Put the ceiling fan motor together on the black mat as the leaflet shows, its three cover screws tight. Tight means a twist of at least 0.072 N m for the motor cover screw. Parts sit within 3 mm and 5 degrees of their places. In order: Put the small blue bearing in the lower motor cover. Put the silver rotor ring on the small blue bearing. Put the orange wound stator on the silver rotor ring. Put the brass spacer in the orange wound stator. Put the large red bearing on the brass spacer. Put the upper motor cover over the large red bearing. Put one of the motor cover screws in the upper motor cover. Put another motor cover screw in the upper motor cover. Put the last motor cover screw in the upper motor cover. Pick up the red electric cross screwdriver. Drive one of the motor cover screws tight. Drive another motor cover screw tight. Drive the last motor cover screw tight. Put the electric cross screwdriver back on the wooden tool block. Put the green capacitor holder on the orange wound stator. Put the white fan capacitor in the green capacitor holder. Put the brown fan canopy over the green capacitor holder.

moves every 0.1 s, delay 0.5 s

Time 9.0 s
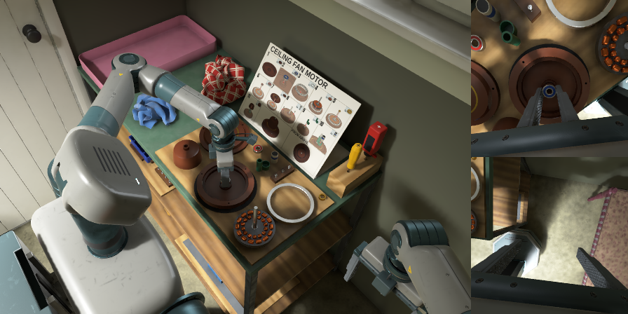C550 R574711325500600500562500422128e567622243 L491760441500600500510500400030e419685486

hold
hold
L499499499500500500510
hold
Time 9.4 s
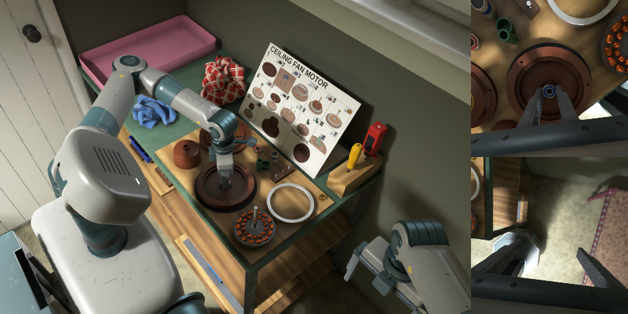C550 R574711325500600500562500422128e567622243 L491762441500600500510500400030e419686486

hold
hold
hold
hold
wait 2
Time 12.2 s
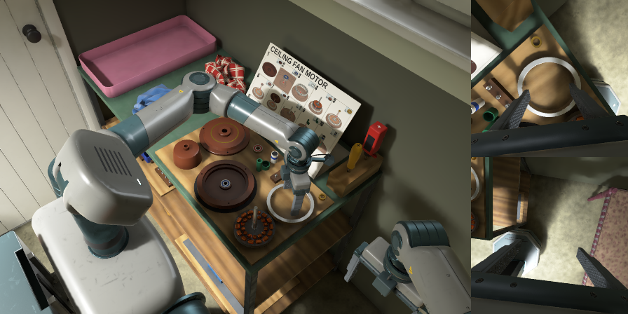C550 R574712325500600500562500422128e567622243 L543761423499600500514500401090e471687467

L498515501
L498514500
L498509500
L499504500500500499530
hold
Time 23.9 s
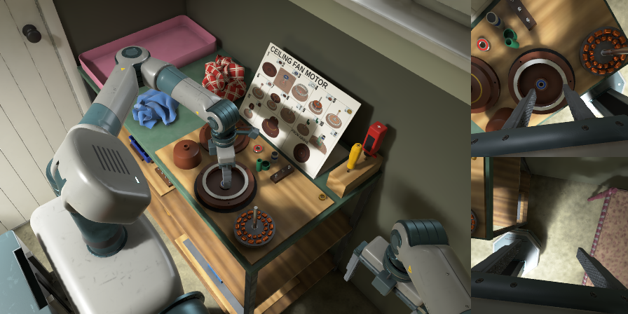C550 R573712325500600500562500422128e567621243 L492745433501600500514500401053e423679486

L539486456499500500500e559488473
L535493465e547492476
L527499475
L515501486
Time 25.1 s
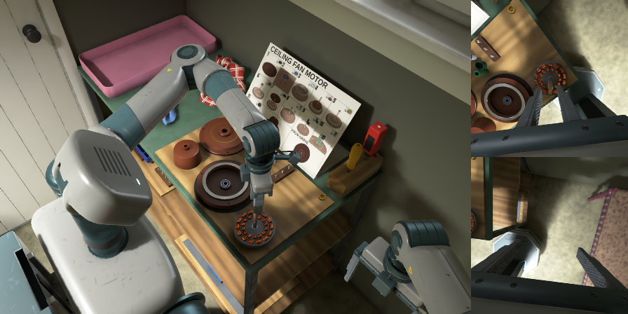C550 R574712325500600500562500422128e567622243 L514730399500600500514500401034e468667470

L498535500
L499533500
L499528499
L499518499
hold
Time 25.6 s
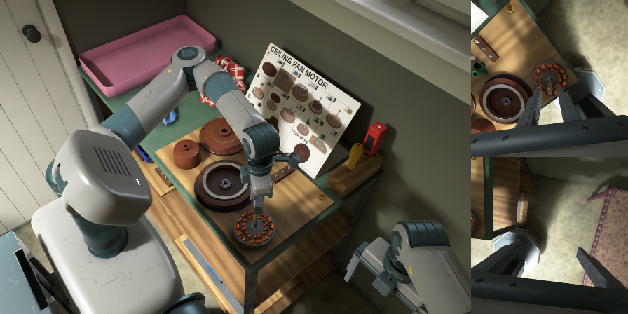C550 R574712325500600500562500422128e567622243 L514733399500600500514500401034e468669470

hold
hold
L498500500500500500466
hold
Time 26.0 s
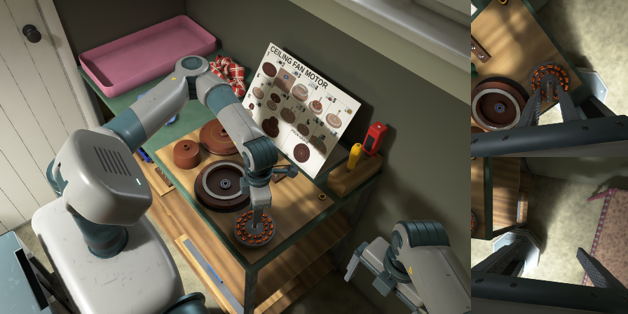C550 R574712325500600500562500422128e567622243 L514745399500600500514500401034e468677470

hold
L499499500
hold
hold
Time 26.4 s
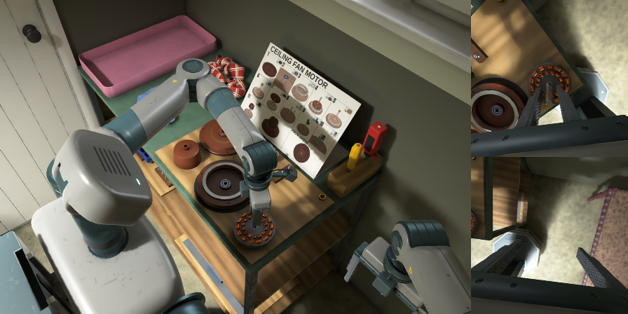C550 R574712325500600500562500422128e567622243 L514747398500600500514500401034e468678470

L499491500
L498482501
L497472504
L493467510
L486466523
L478471537e458485522
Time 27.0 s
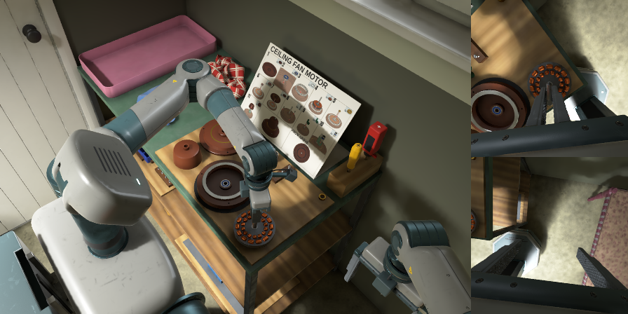C550 R574712325500600500562500422128e567622243 L514747399500600500514500401013e468678470

L472479549e444489527
L469487555e437496527
L468494557500500500500e434500524
L468498556e434502520
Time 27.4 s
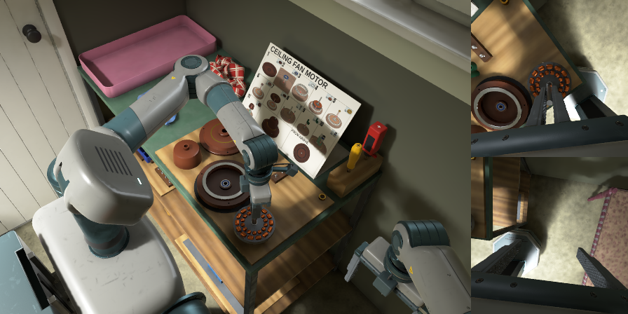C550 R574712325500600500562500422128e567622243 L513741400499600500514500401013e467674471

L468502555e435505516
L470505551e440508512
L475506542e451508508
L482507530e467507504
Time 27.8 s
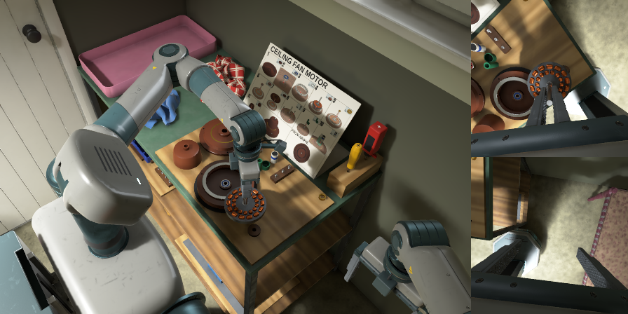C550 R574712325500600500562500422128e567622243 L505734414500600500514500401013e451671479

L489504517e480502502
Le492502501
L498497501
hold
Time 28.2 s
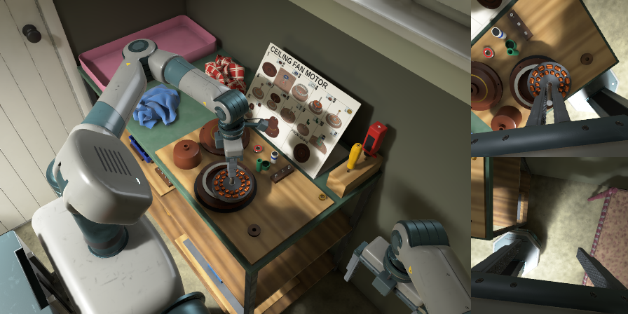C550 R574711325500600500562500422128e567622243 L495736433500600500514500401013e428673485

hold
hold
hold
hold
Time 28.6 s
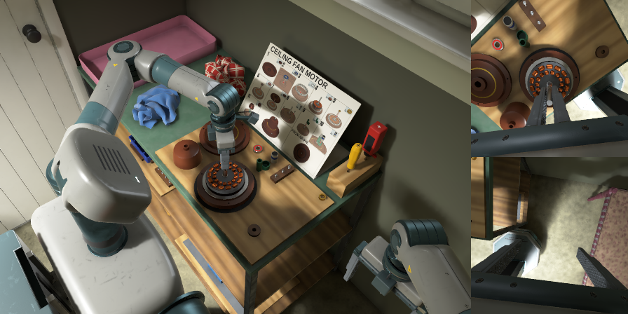C550 R573712325500600500562500422128e567622243 L491739441500600500514500401013e419675486

hold
L499495498
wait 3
L500500499
L500504499500499500500
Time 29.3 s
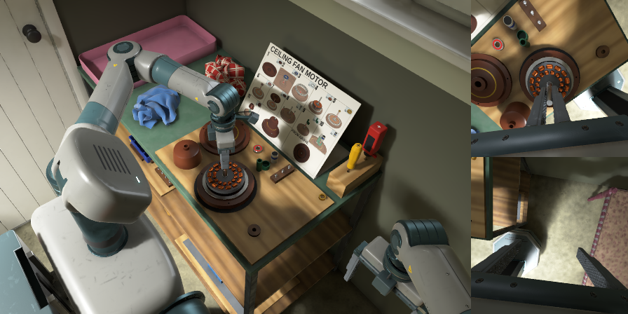C550 R574712325500600500562500422128e567621243 L491739441500600500514500401013e419675486

L499507499
L499507499e502502500
L499507499e501502500
L499507499e501503500
Re501501502 L499506499e501505500
L499506499e501504500
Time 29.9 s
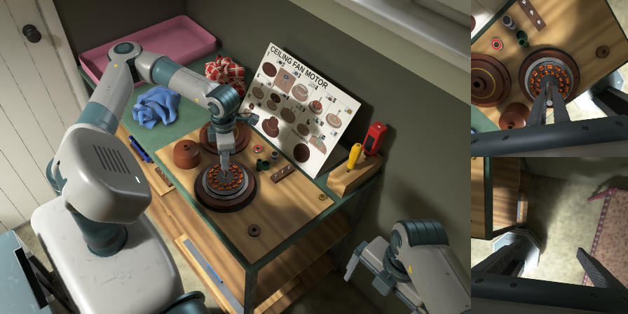C550 R574712325500600500562500422128e567621243 L491740441500600500515500401013e419675486

L499503499
hold
hold
hold
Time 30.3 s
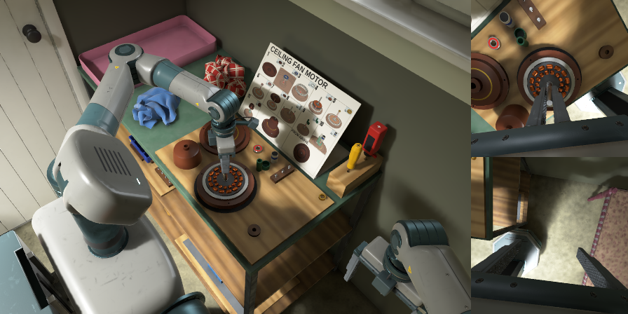C550 R574712325500600500562500422128e567622243 L491744441500600500515500401013e419677486

L499501499499500500517
L499499499
hold
L499499499500500500500
hold
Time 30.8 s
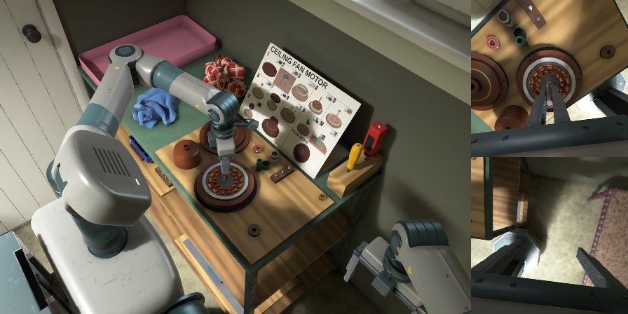C550 R574712325500600500562500422128e567622243 L491745441500600500515500401013e419678486

hold
hold
hold
L499499500
hold
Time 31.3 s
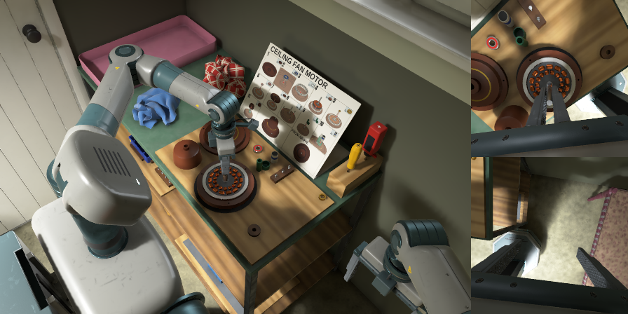C550 R574712325500600500562500422128e567622243 L491745441500600500515500401026e419678486

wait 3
L499499500
hold
hold
L507497501
L517496502500500500504
L533499503
L547503503
L556508503
L561510502
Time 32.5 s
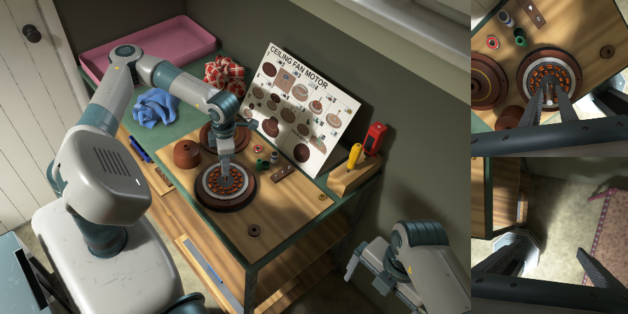C550 R574712325500600500562500422128e567622243 L491745441500600500515500401030e419678486

L562511501e556505485
L562511499
L562511496
L562512493
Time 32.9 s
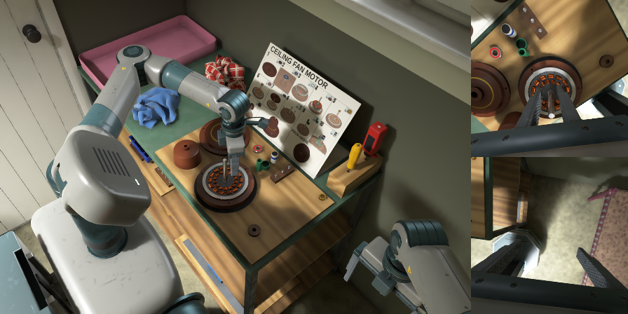C550 R573711325500600500562500422128e567622243 L500745442500600499515500401034e427678485

L562512489
L561513487
L560514484
L559514482
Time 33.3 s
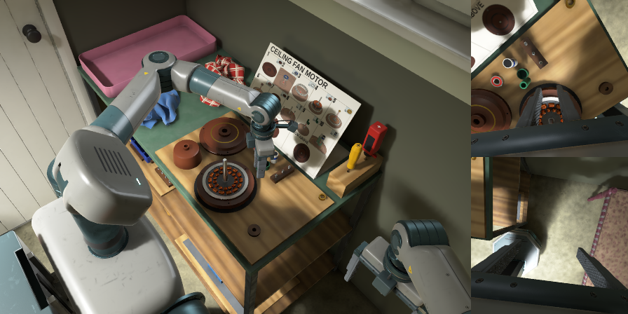C550 R574712325500600500562500422128e567622243 L521749442499600499515499401034e445680481

L557514481
L554515480
L544514483
L532513487
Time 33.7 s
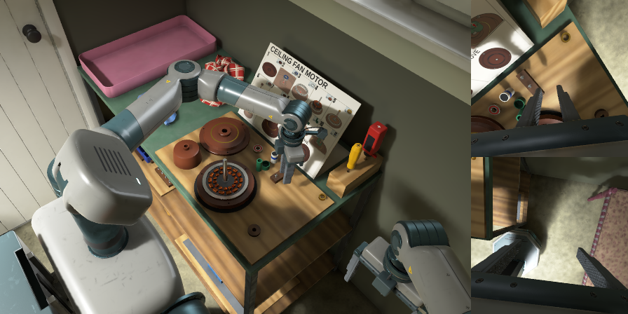C550 R574712325500600500562500422128e567622243 L542753439499600499515499401034e464682472

L518508493
hold
hold
hold
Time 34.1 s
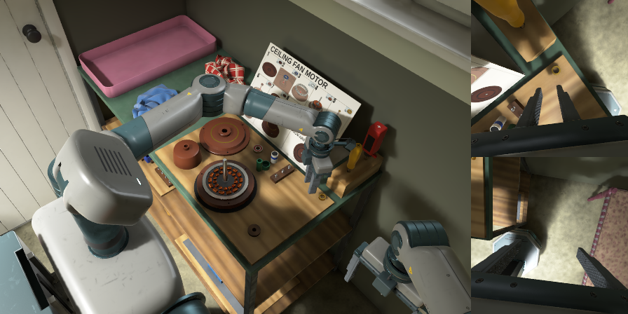C550 R574712325500600500562500422128e567622243 L561758433499600499515499401034e481685460

hold
hold
L498504500
L498509500
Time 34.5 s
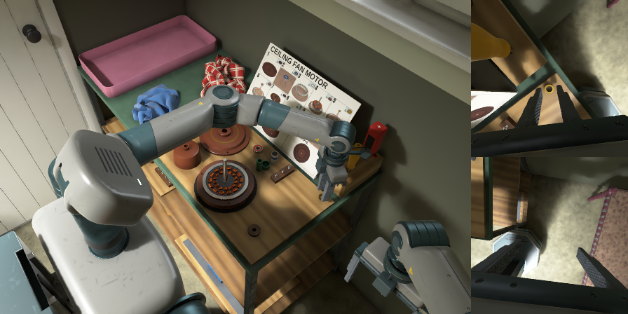C550 R574712325500600500562500422128e567622243 L570762430499600500515500401034e488687452

L498512500
L499511500
L499507500
hold
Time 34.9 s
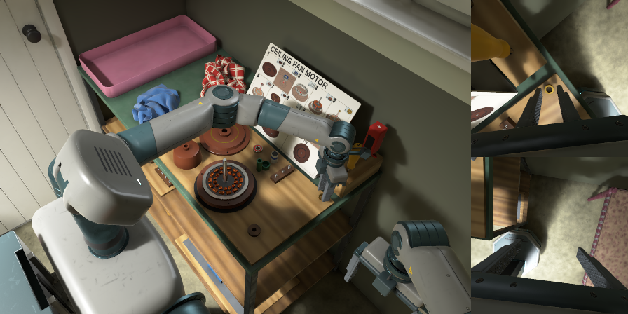C550 R574712325500600500562500422128e567622243 L570762429500600500515500401034e488687452

hold
L498499501500500500480
hold
hold
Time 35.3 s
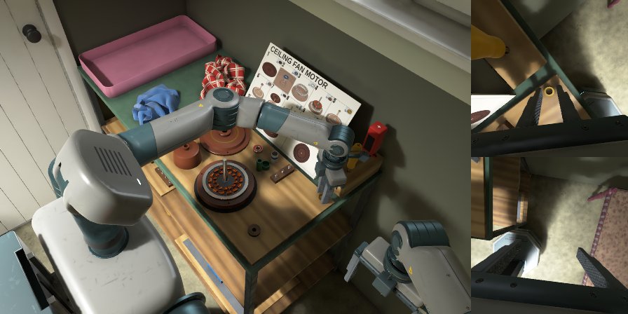C550 R574712325500600500562500422128e567622243 L570766429500600500515500401034e488689452

L499499500
hold
hold
L495487500
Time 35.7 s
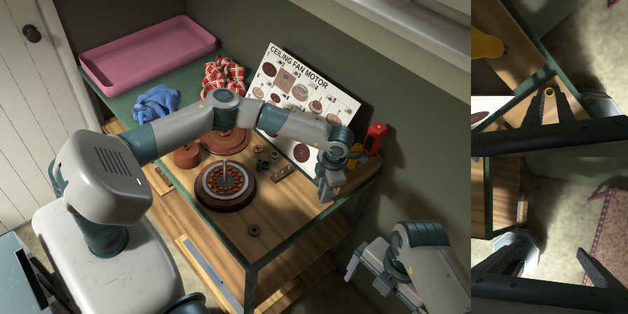C550 R574712325500600500562500422128e567622243 L570766430500600500515500401022e488690452

L489474501
L475461503500500499500
L461456505
L449456507
L443460508
L439464508
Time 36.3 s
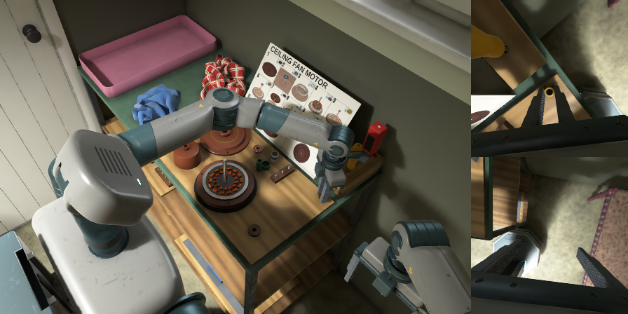C550 R574712325500600500562500422128e567622243 L570765430500600500515500401022e488689452

L437467508
L436469508
L435472508
L434474509
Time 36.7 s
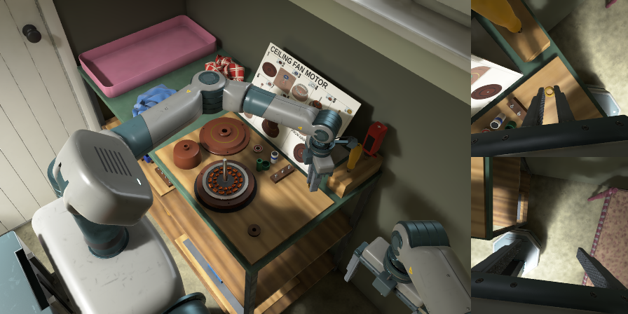C550 R574712325500600500562500422128e567622243 L557751431501600500515500401022e479682462

L433476509e446487522
L432478509e445487519
L432480509e442487517
L432483508
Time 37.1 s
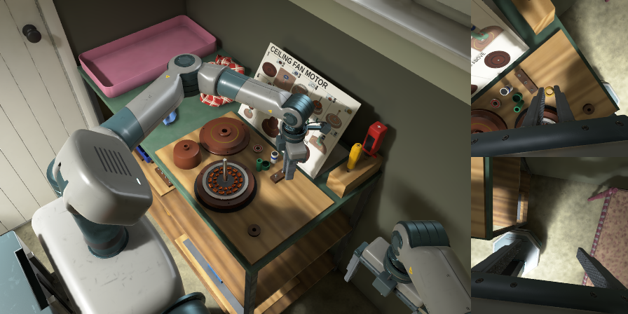C550 R574712325500600500562500422128e567622243 L537740434501600500515500401022e463676473

L434486508
L445493507
L459499505
L476503503
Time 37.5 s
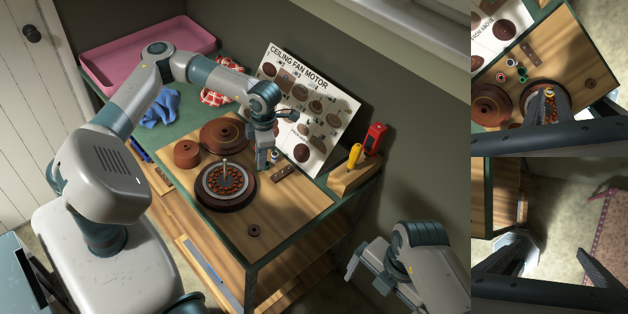C550 R574712325500600500562500422128e567622243 L515732438501600500515500401022e445672481

L488502501
hold
hold
hold
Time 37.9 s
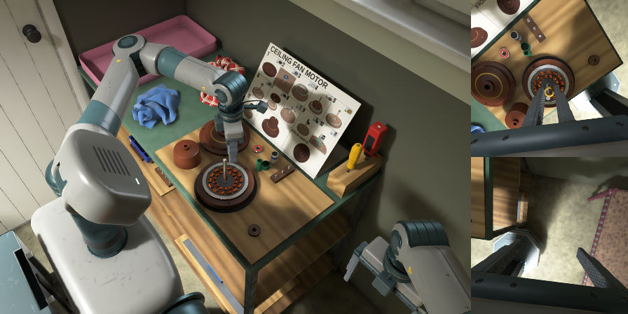C550 R573711325500600500562500422128e567622243 L495728440501600500515500401022e425669486

hold
hold
L499505500
L499511500
L499519499
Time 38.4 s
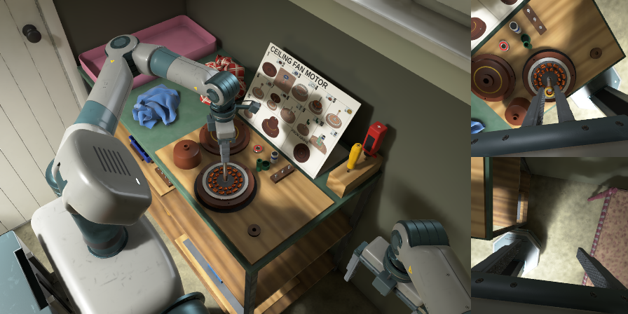C550 R574712325500600500562500422128e567622243 L491729441500600500515500401022e419670486

L499524499
L499532499
L499539500
L499544500
L499545500e500521499
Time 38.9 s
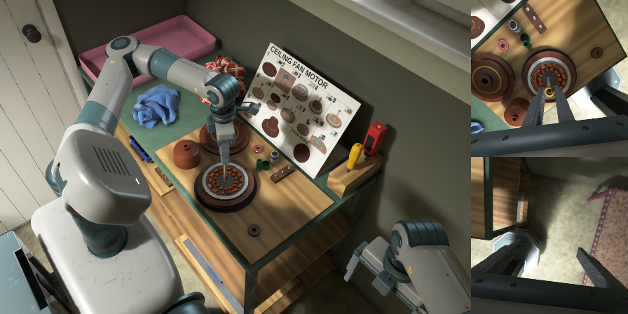C550 R574712325500600500562500422128e567622243 L491731441500600500515500401022e419671486

L499540500
L499533499
L499520499
L499510500
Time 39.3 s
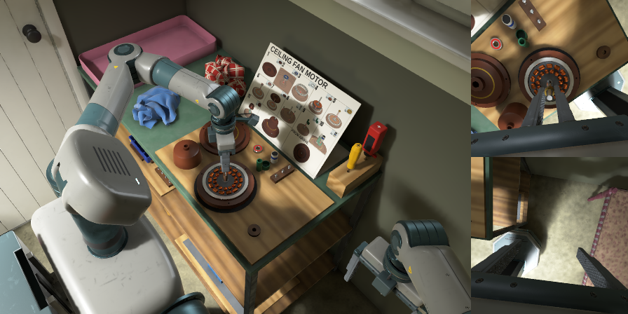C550 R574712325500600500562500422128e567622243 L491742441500600500515500401022e419677486

hold
hold
hold
L499499499500500500510
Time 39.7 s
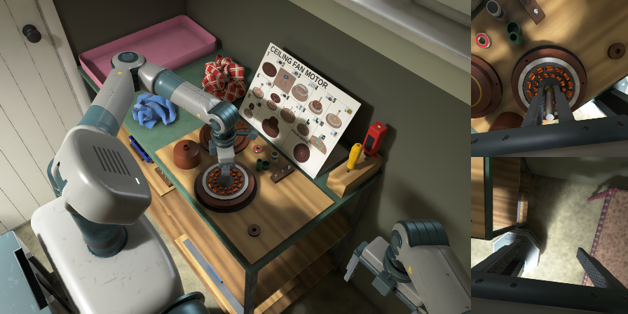C550 R574712325500600500562500422128e567622243 L491756441500600500515500401022e419683486

L499499499500500500507
hold
hold
hold
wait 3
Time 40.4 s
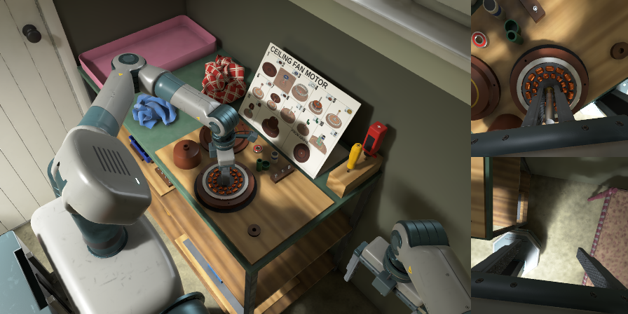C550 R574712325500600500562500422128e567622243 L491757441500600500515500401022e419685486

L505489501
L513480503500499500517
L530474507500498500500
L544475512500497500500
L555480519500496500500
L558486526500496500500
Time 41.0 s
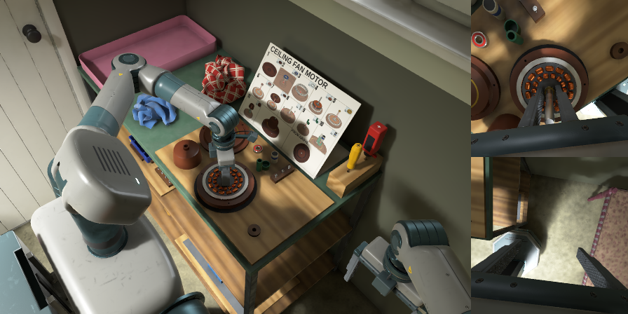C550 R574712325500600500562500422128e567622243 L491757441500600500515500401029e419685486

L551493537501496500500
L541499548501496499500
L525506558501496499500e508501498
L512512563501496499500e499504500
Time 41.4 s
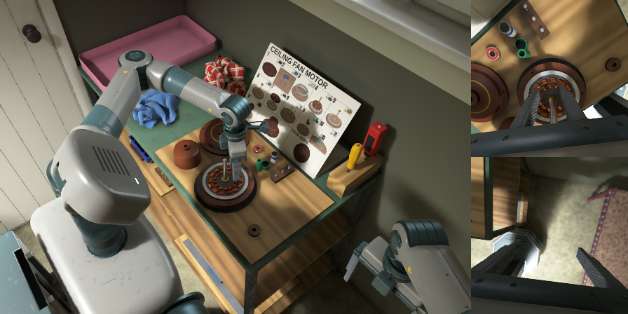C550 R573711325500600500562500422128e567622243 L501750444500600499517499402046e425682486

L502521563501496499500e491506502
L496528558501496499500e489511502
L494531543e492514501
L495527527
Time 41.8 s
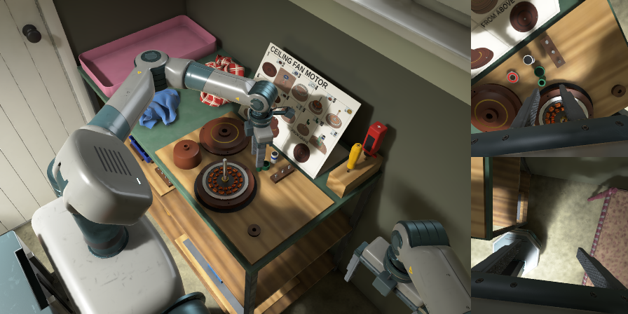C550 R574712325500600500562500422128e567622243 L518747456499600499522499402046e437680483

L496519513
hold
hold
L499500500
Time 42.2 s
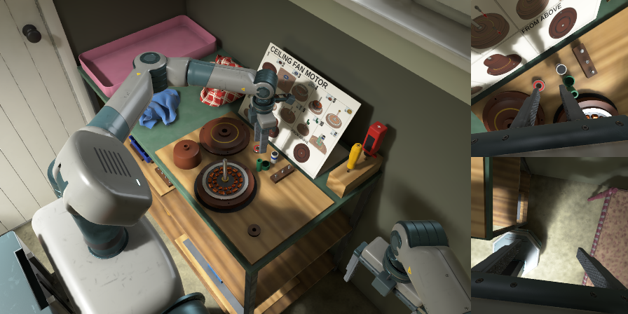C550 R574712325500600500562500422128e567623243 L520755476500600499526499404046e436682484

hold
hold
L499505499500499500500
L498511499
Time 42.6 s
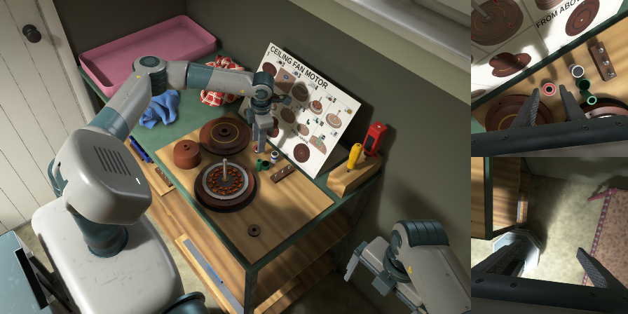C550 R574712325500600500562500422128e567622243 L519761481500600499527499404046e434685484

L498515499
L498514500
hold
L499503500
hold
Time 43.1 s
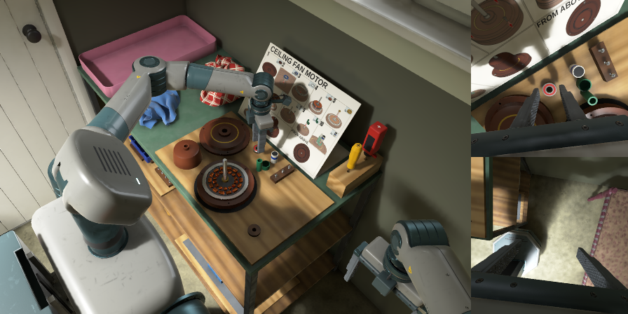C550 R574712325500600500562500422128e567622243 L519762481500600500528500404046e434685484

L499499500500500500479
L499499500
hold
hold
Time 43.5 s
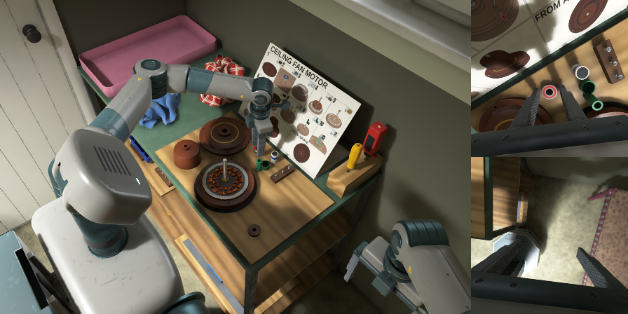C550 R574712325500600500562500422128e567622243 L519766481500600500528500404046e434688483

hold
hold
L498487498
L496473495
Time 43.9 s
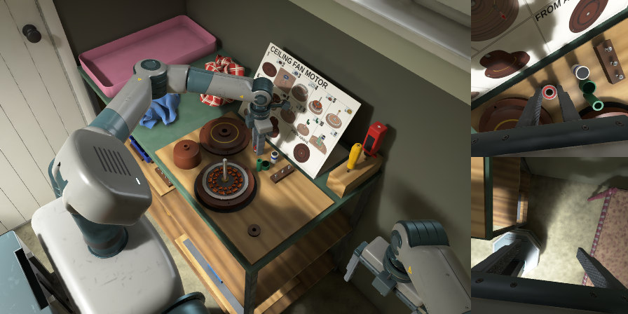C550 R574712325500600500562500422128e567622243 L519766481500600500528500404034e434688483

L492456488500499499500
L486447480500498500500
L480445471500497500500
L475448464500497501500
L471453458500497501500
L468458455499496501500
L466463452499496501500e484482502
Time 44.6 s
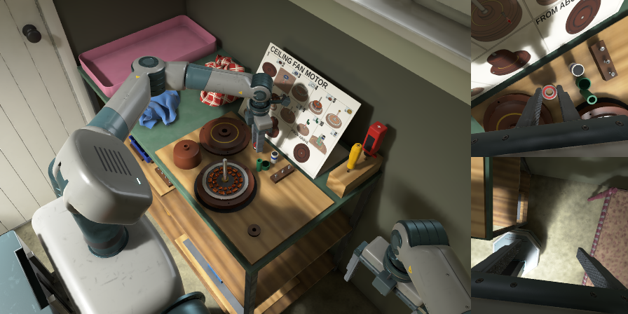C550 R574712325500600500562500422128e567622243 L518759480500600500528500404034e433685484

L464467450499496501500e487483501
L463473448499496501500e487483501
L464479449499496501500e492487500
L470489458499497501500
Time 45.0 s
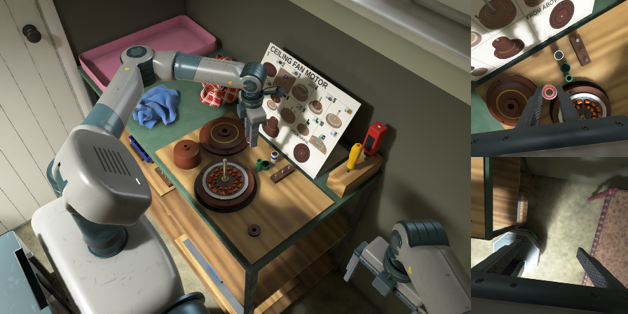C550 R574712325500600500562500422128e567622243 L511742469501600501531501405034e427677485

L478498469499497501500
L487503482
L493503491
L497501496
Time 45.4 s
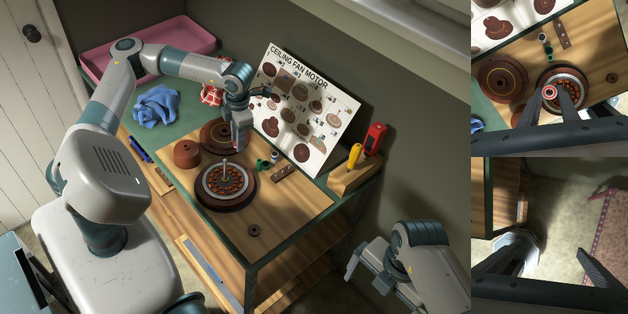C550 R574712325500600500562500422128e567622243 L500731453501600501536501407034e421671486

hold
hold
hold
hold
